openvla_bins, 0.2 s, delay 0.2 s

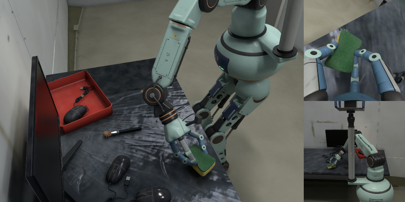R 136 195 878, 49 87 -1, -78 44 -46, 29, tips 0 -51 147, 6 4 146, -7 6 146. Camera 1544, -2 -74 -67

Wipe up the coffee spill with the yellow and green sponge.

113 113 146 128 148 146 25 128 128 128 128 128 128 128 128 128
